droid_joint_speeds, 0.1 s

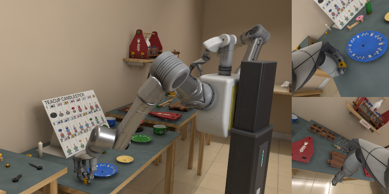R joints 7 144 -31 107 -22 29 156, 502 -485 331, 0 0 -100, 100 0 0, 104, tips 9 -10 133, 25 112 135, 7 113 135, -11 113 131. L joints 70 129 -130 119 54 4 32, 289 660 18, 0 0 -100, -100 1 0, 18, tips 15 -32 134, 26 -66 136, 7 -65 135, -11 -43 66. Torso joints 557. Base. Camera -585 1363 570, 63 -76 -19, -76 -65 5

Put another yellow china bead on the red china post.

[0.00, 0.00, 0.00, 0.00, 0.00, 0.00, 0.00, 0.00, 0.000, 0.000, 0.000, 0.000, 0.000, 0.000, 0.000, 0.000, 0.000, 0.000, 0.000, 0.000, -0.69, 0.06, 0.72, 0.14, -0.15, 0.05, 0.35, 0.97, 0.000, 0.000, 0.000, 0.000, 0.000, 0.000, 0.000, 0.000, 0.000, 0.000, -0.010, -0.009, 0.000, 0.000, 0.000, 0.00]
